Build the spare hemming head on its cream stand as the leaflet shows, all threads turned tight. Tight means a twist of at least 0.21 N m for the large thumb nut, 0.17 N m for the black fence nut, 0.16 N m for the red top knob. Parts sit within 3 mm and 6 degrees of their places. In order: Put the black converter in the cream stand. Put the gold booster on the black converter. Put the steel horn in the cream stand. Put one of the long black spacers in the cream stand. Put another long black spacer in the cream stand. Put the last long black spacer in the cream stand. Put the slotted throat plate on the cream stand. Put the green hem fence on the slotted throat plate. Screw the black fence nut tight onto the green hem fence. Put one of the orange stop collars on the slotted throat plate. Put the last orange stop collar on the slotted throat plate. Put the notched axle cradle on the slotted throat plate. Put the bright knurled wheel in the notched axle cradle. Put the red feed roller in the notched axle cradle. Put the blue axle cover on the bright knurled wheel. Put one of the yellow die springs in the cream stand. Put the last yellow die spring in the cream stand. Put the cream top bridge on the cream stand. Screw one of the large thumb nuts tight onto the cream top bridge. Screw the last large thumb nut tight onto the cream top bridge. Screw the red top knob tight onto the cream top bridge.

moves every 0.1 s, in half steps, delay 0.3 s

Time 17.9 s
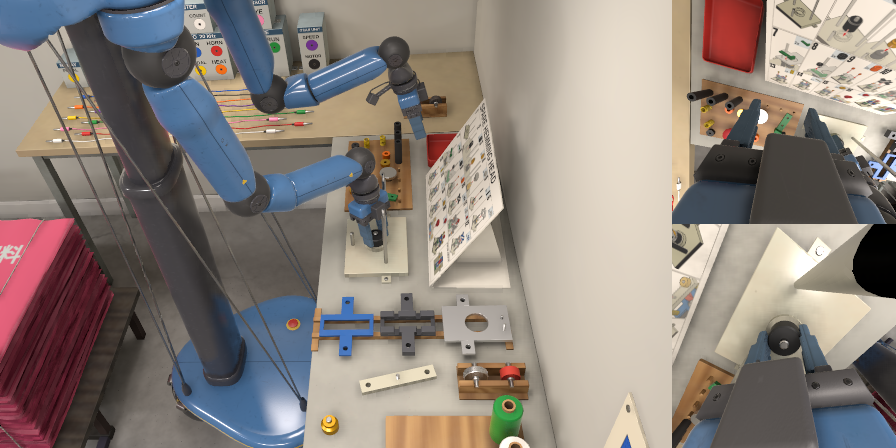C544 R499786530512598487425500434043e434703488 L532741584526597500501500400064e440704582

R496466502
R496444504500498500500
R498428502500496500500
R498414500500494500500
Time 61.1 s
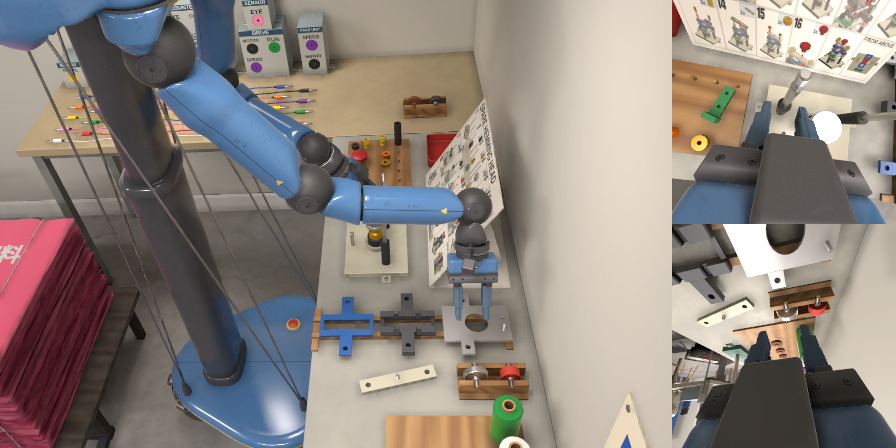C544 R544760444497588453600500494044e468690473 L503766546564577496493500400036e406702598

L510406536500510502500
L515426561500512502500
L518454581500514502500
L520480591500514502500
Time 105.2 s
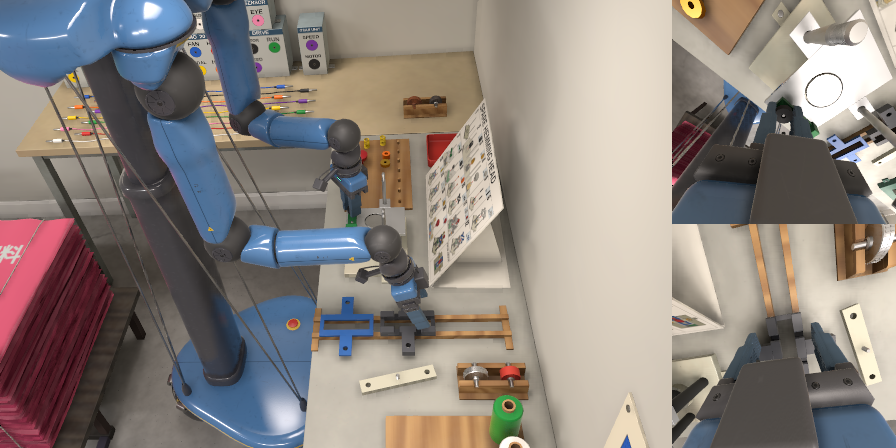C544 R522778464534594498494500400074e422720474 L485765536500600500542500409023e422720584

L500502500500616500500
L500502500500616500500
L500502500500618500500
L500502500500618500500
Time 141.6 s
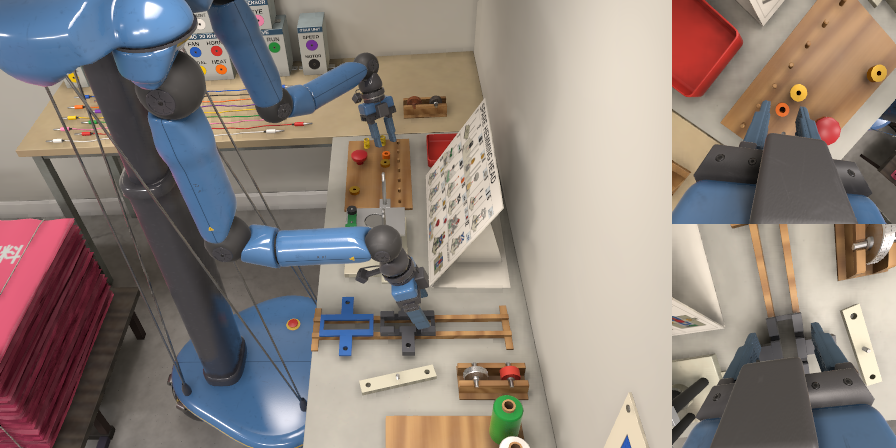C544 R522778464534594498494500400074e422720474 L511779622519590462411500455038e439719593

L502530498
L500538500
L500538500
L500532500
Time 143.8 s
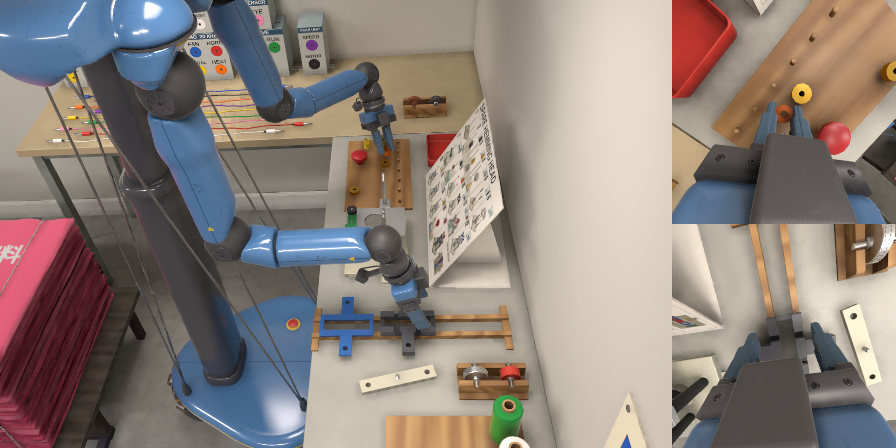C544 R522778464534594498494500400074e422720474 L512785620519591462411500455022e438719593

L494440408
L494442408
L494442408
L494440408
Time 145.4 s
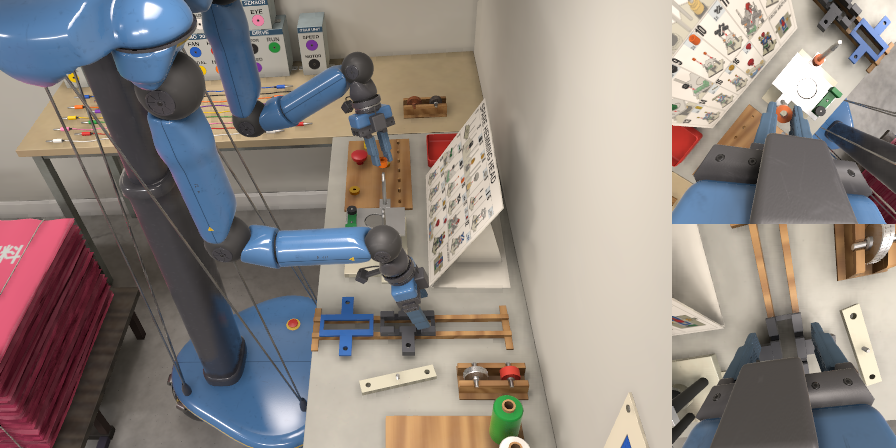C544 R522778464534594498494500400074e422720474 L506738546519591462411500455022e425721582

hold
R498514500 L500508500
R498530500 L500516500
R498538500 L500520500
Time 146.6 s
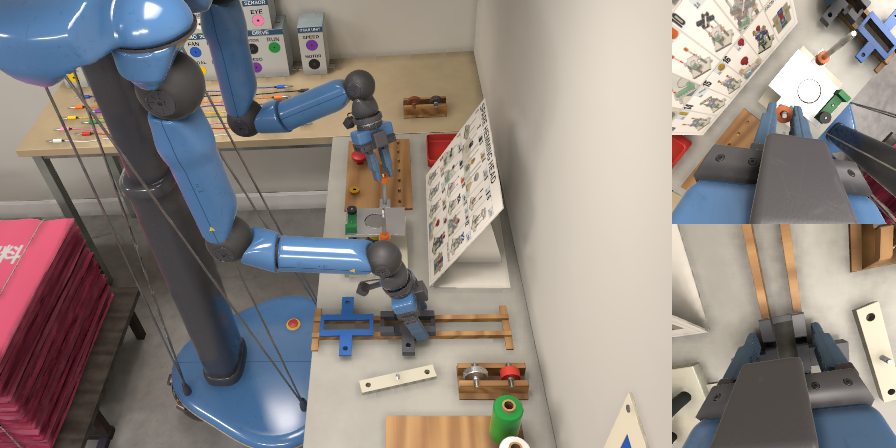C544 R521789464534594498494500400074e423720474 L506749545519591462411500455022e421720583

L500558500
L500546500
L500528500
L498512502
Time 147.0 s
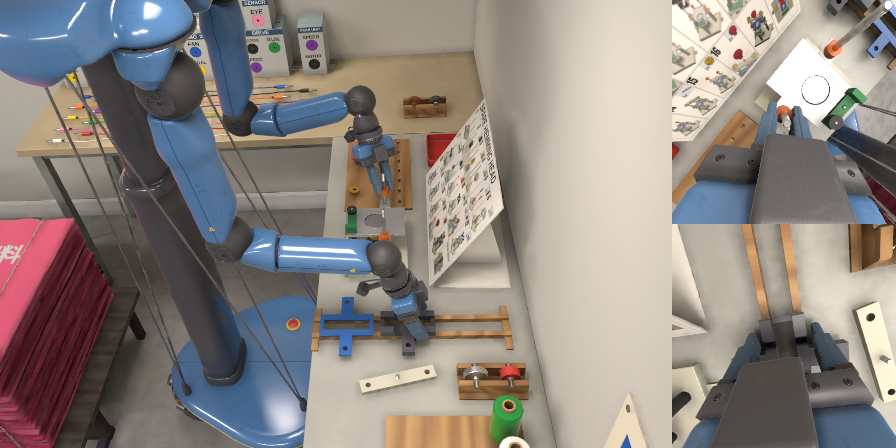C544 R521789464534594498494500400074e423720474 L506760545519591462411500455022e418720584

L498504502
hold
hold
R500500500500500500474 L500502500500500502510
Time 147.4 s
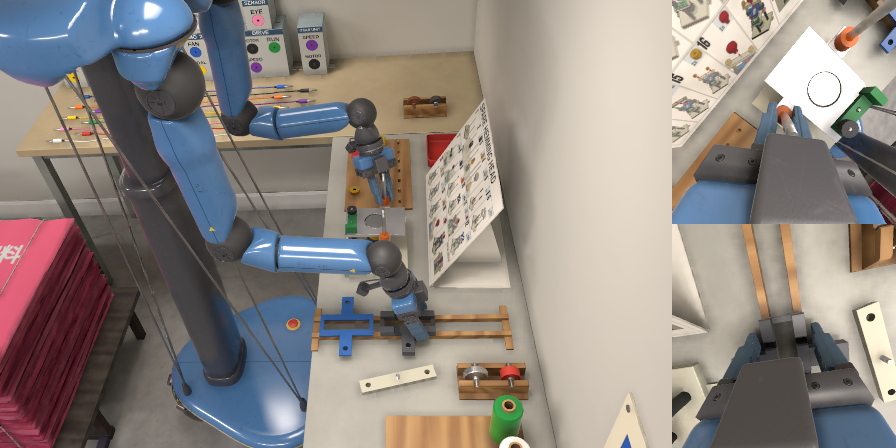C544 R521789464534594498494500400074e423720474 L506767545519590462411500455022e417720584

hold
hold
hold
hold
hold
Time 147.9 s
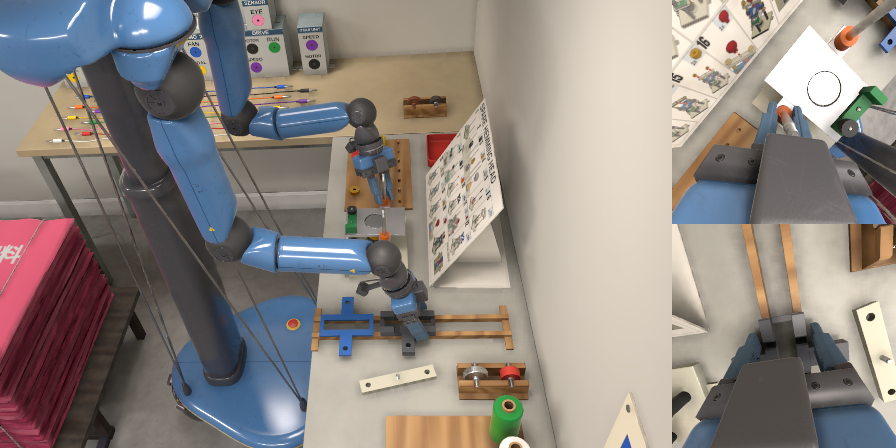C544 R521789464534594498494500400066e423720474 L506767545519590462411500455022e417720584

R500490500500500496500 L498486502
R502474500500500490500 L494466508
R506450504499500482500 L495444512502496500500
R503430514497500474500 L496426508502492500500
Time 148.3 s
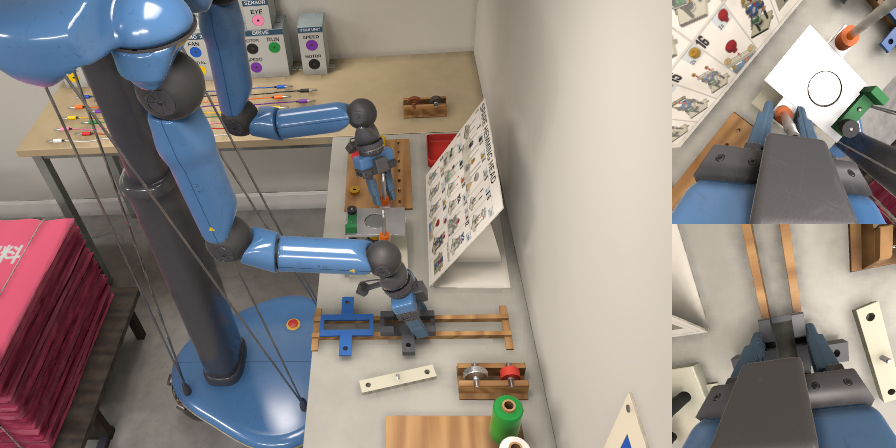C544 R521789464534594498494500400060e423720474 L506767545519591462411500455032e417720584

R499414528499500472500 L498412504502490500500
R496406542501500480500 L500404504502488502500
R496406552503500488500 L501404512502482502500
R497412558 L499412526504476504500
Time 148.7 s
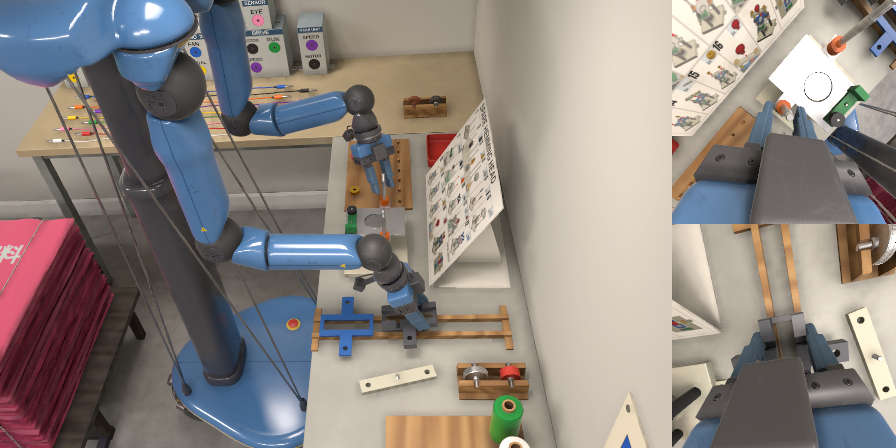C544 R522780465546589497494500400060e416721475 L506756547520591463412500452032e417720584

R495414562504498498500 L498438548504472504500
R495414564506498500500 L495474572504466506500
R491416566506500502500 L492508588506462506500
R489420573504500504500 L490536595506464506500
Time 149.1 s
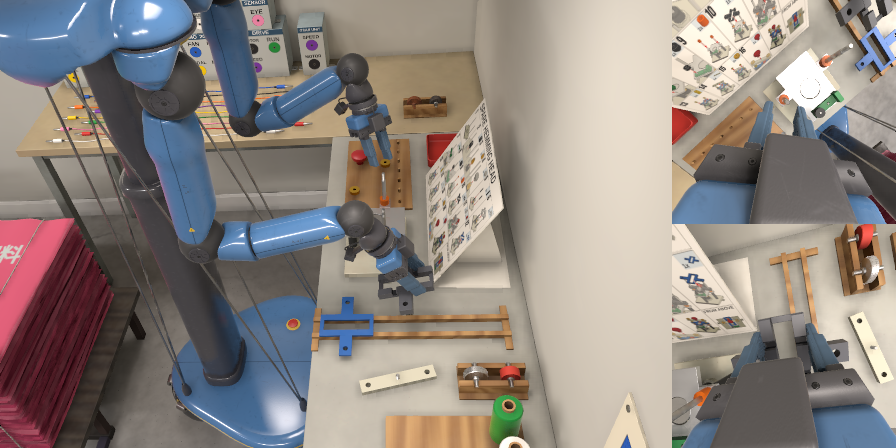C544 R521761475555583498494502400060e409720474 L505736550523592469419500441032e423721582

R489432581504498506500 L492552594504466506500
R488446589502498510500 L492556592504466506500
R488464595501500514500 L492558592504466506500
R486484599497500516500 L492558592504466506500
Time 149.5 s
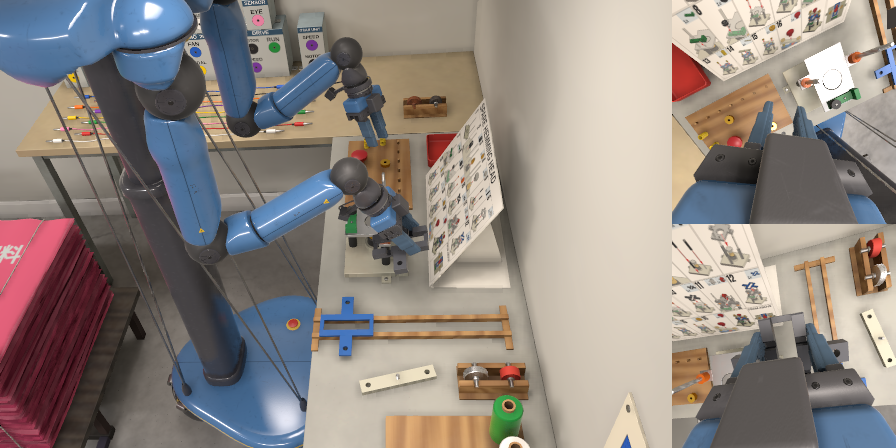C544 R519743490555584501494505400060e413720473 L504736568527594479438500422032e419720582

R484502601495500520500 L490558593504466506500
R482512599495500520500 L490558593504468506500
R484512583497500518500 L490558593504468506500
R488512557497498514500 L490556593504466506500
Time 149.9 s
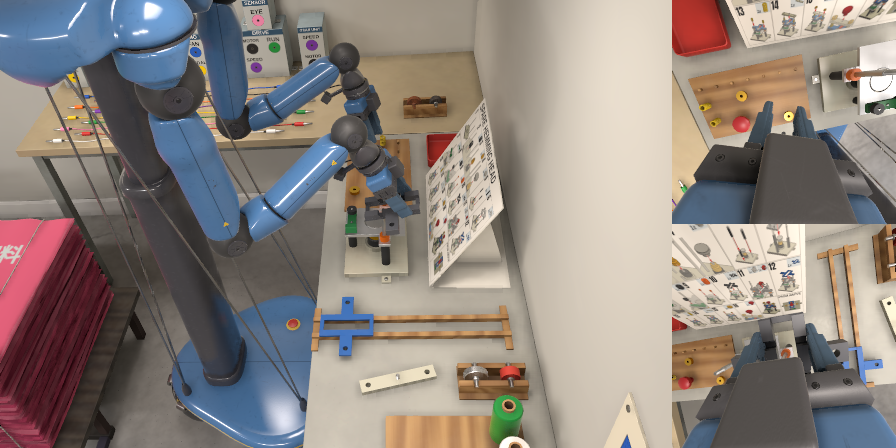C544 R516736513545589500494504400060e428720480 L502749590526596488463499407032e414720579

R493508532498498508500 L490556591502466506500
R497502512 L488556591502466506500
L490556591502468506500
R498496498500500502500 L490556589500468508500
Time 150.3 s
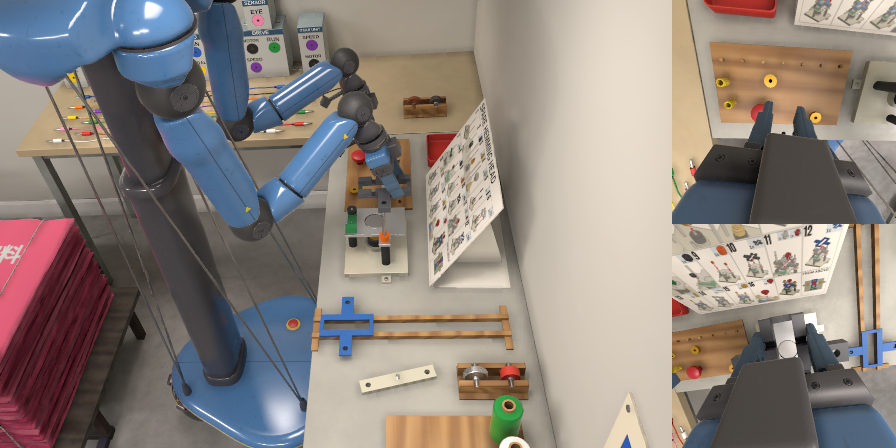C544 R514739527536593498494500400060e434718486 L501760608524597496484499401032e415720578

L489548579500470506500
L493536560502478504500
R498494500 L496524536502488502500
L497510514500494502500
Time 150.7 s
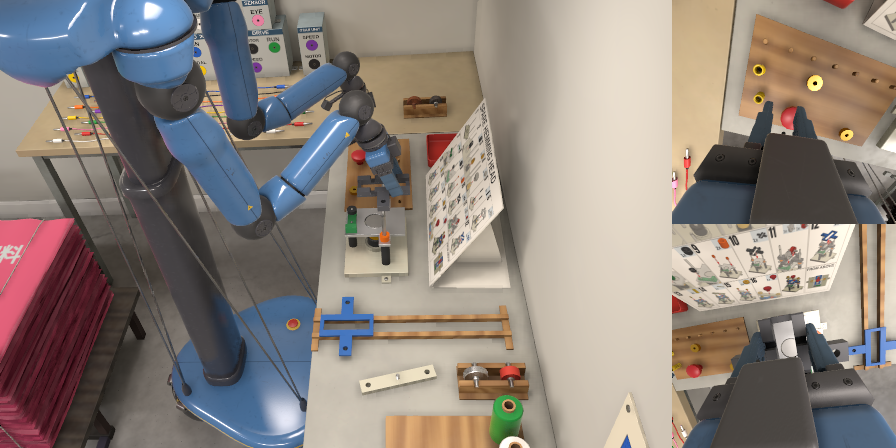C544 R514740529535594498494500400060e435718487 L499772627519598501509499400032e422720580

hold
L500498500502500500500
L500498500
hold
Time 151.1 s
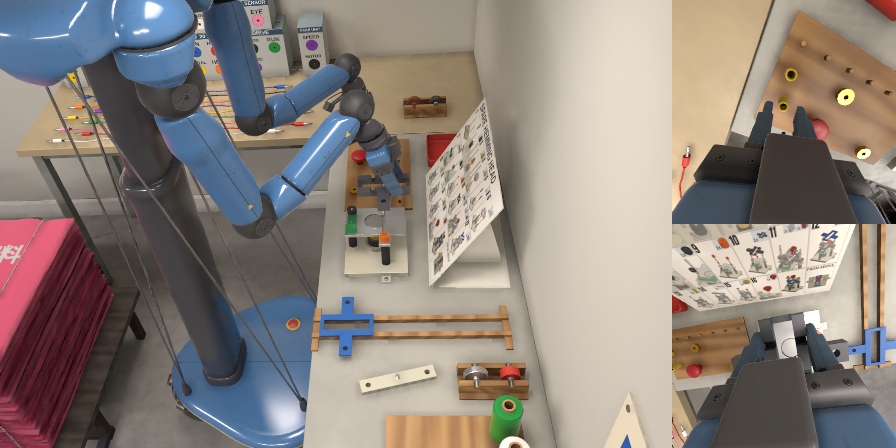C544 R514740529534594498494500400060e435718487 L497778636517599503520499402032e426721583

R498500502500500502500
R496506500
R496512500
R498516500
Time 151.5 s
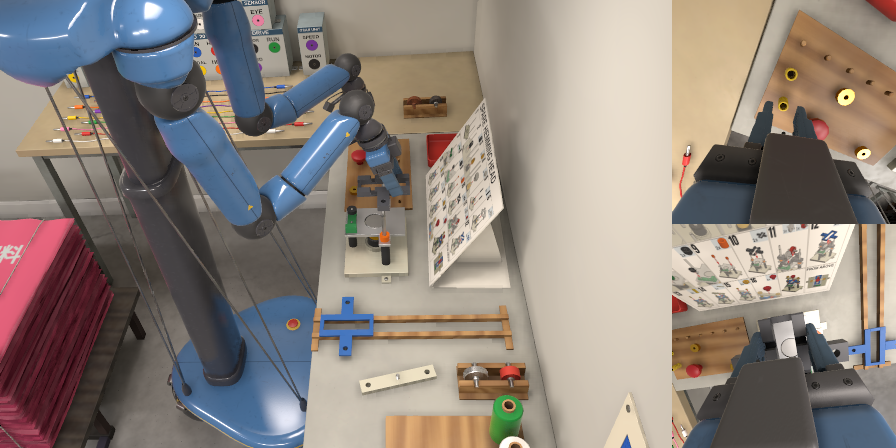C544 R514740529534594498494500400060e435718487 L497778636517599504520500402032e426721583

R498518500
R498518500
R498518500
R498518500
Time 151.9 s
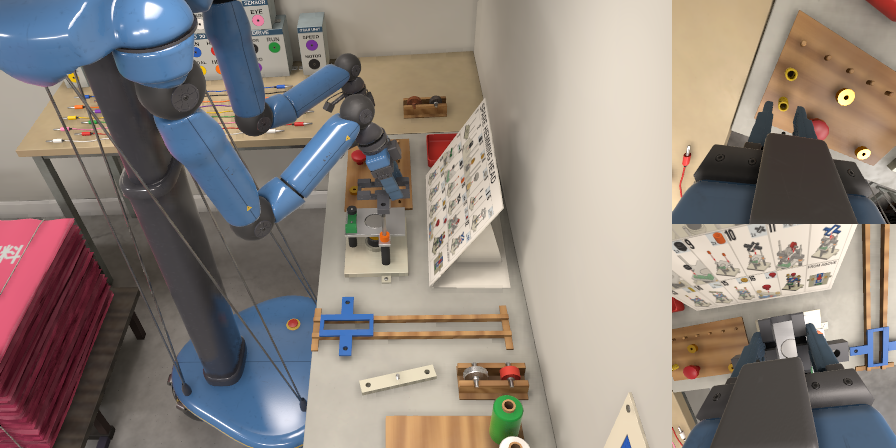C544 R513744529534594498494500400060e434718486 L498778636517599504520500402032e426721583

R498524500
R498536500
R498544500
R498548500
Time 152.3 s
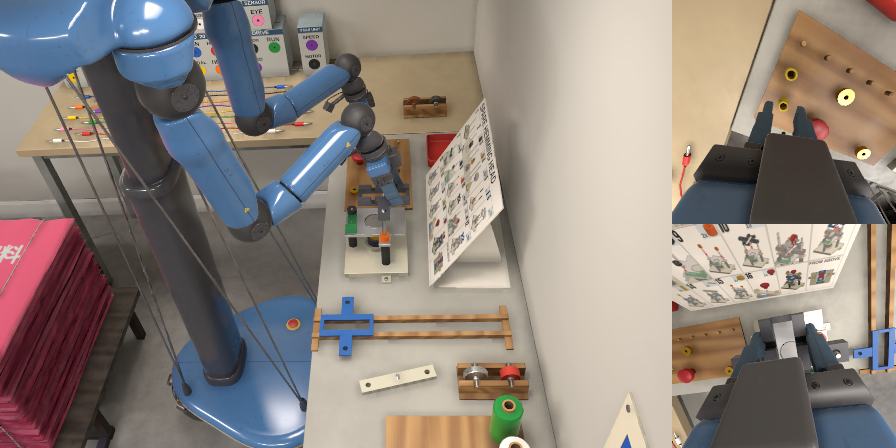C544 R513748529534594498494500400060e433719485 L497778636517599504520500402032e426720583

R498542500
R498528500502500502500
R498512500
R498502500
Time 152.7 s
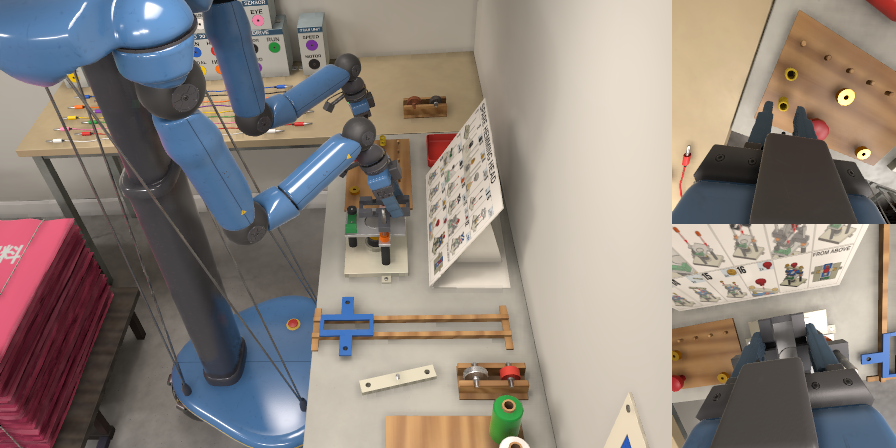C544 R513759529534594497494500400060e430719484 L498778636517599504520500402032e426721583

hold
hold
R498502500500500500510
R498502500500500500508
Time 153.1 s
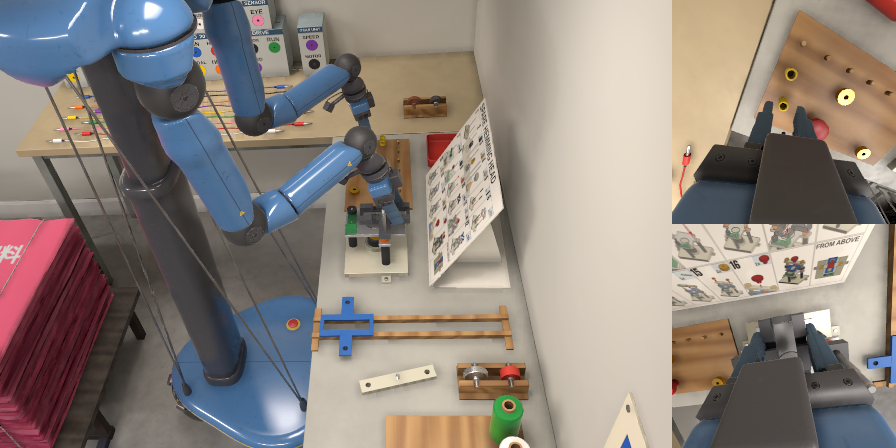C544 R514763529534594498494500400060e430719483 L497778636517599504520500402032e426720583

hold
L500500500
hold
hold
R496486498
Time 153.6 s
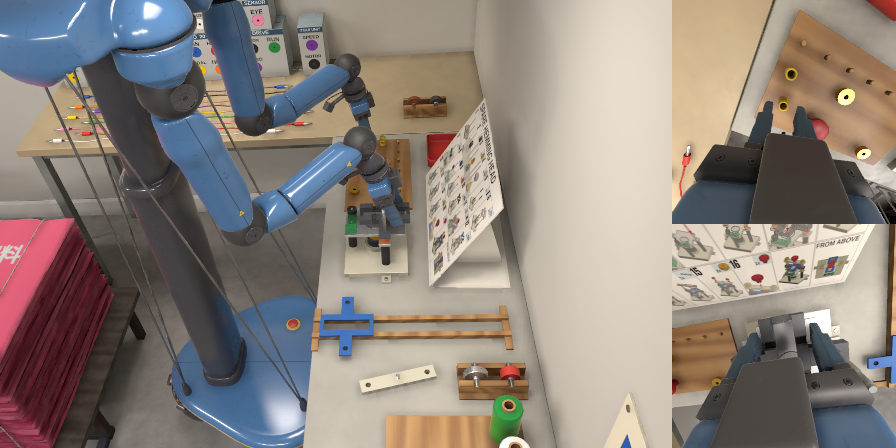C544 R513764529534594498494500400070e430719483 L497778636517599504520500402032e426720583

R490464498
R492440498
R498422492
R507422474500500502500
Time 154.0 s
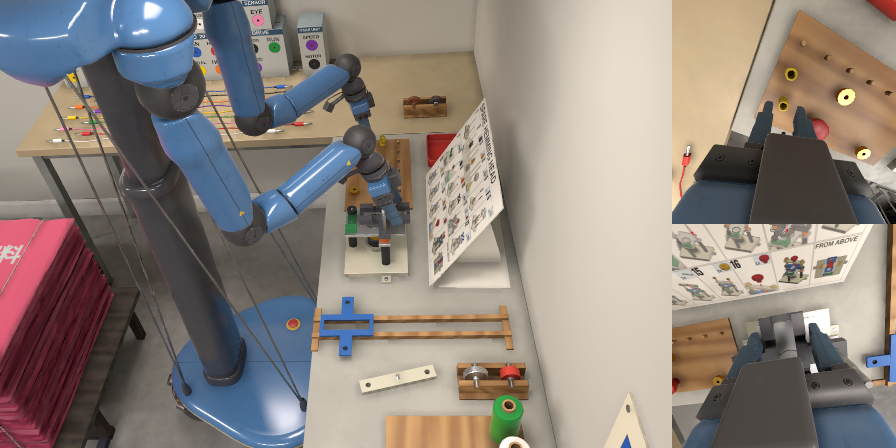C544 R513762529534594498494500400068e430719483 L497778636517599504520500402032e426721583

R518436447500500504500
R527462425500500506500
R530492407500500506500
R532516399498502504500
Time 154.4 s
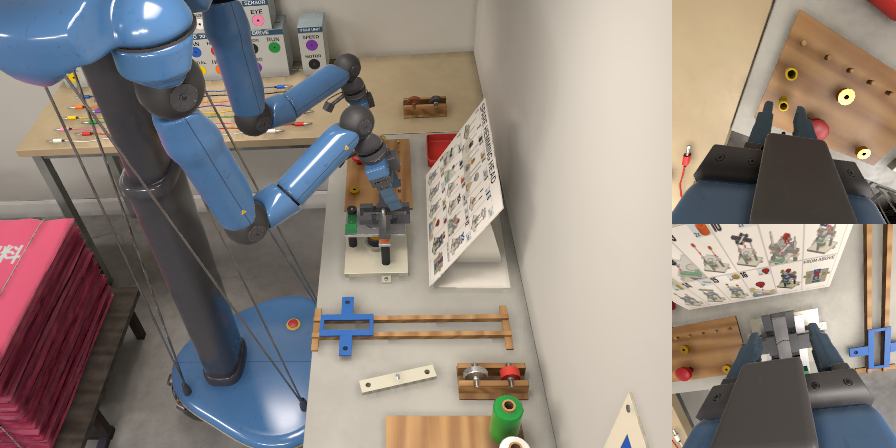C544 R513746525533594498494500400068e431719484 L497778636517599504520500402032e426721583

R532528401498502504500
R532534403500500504500
R534534400500500504500
R534534400498500504500
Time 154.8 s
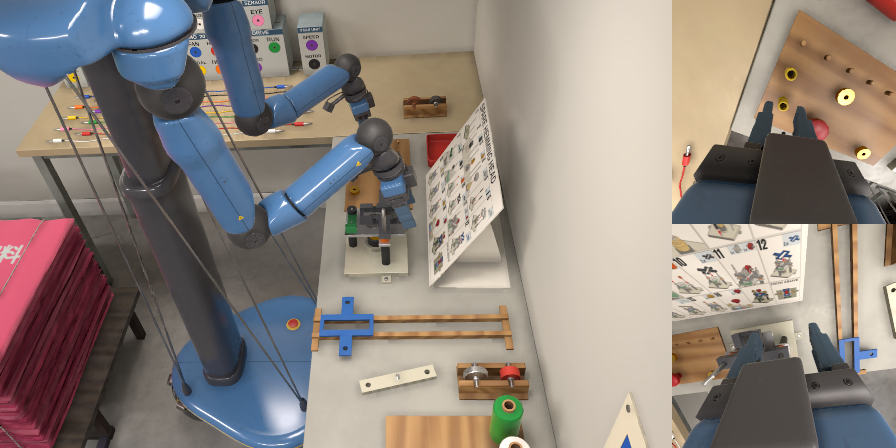C544 R520745504529596498493500400068e433719480 L497778636517599504520500402032e426721583

R534534402498500504500
R532534401500502504500
R532534401500502504500
R532532401498500502500
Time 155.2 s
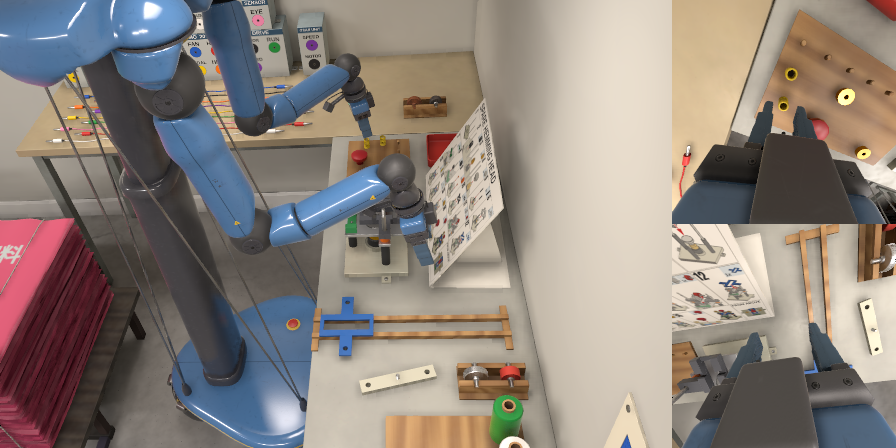C544 R527753483525597499494500400068e435719477 L497778636517599504520500402032e426721583

R532532403498500504500
R532532403
R534532402500500504500
R534534402500500504500
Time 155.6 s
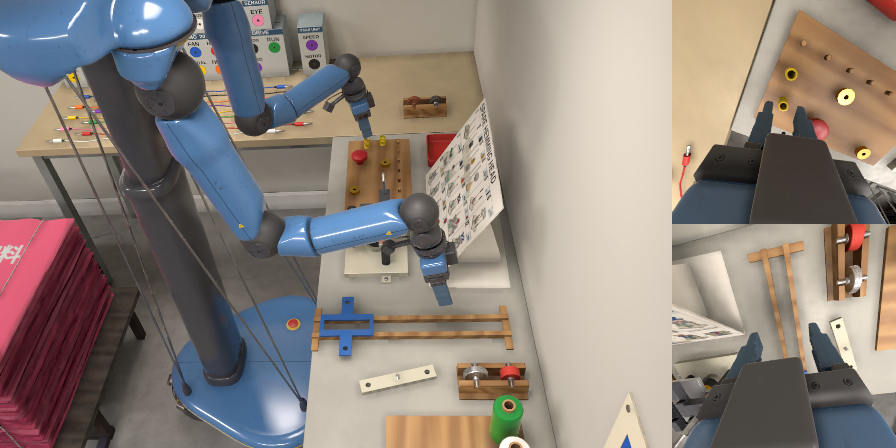C544 R534760461522597499493500400068e442717472 L497778636517599504520500402032e426721583

R534532402498500504500
R528528413
R521520435498502502500
R512512461
